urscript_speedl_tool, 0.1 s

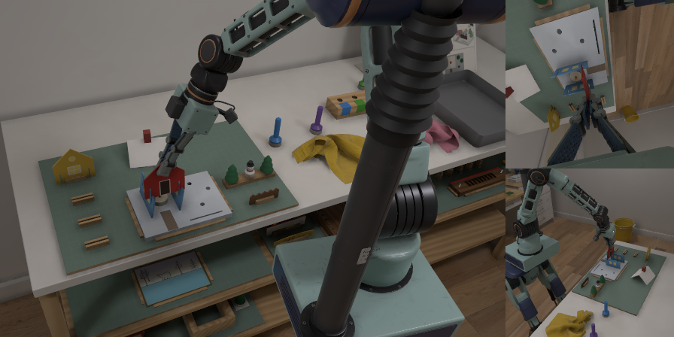R -132 727 816, -39 90 -19, 44 0 -90, 2. Base. Camera 884, 6 66 75, 100 -8 0

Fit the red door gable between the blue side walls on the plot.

speedl(in_tool([0.017, 0.008, 0.040, 0.00, 0.00, 0.00]), a=5)
rq_move(255)
set_base([0.000, 0.000, 0.00])
